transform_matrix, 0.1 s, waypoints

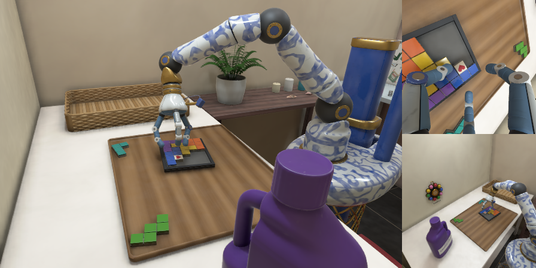R 500 -277 79, 26 42 -87, 95 3 30, 71, tips 0 -43 147, 38 22 146, -37 21 146. Camera 962 347 471, -61 -67 -42, -75 67 2
matrix: -0.154 0.953 0.262 0.500 0.908 0.032 0.419 -0.277 0.390 0.302 -0.870 0.079; gripper: 0.071; thumb: 0.000 -0.043 0.147; index: 0.038 0.022 0.146; middle: -0.037 0.021 0.146

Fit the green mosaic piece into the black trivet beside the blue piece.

matrix: -0.152 0.954 0.259 0.505 0.907 0.031 0.421 -0.272 0.393 0.299 -0.870 0.081; thumb: 0.000 -0.043 0.146
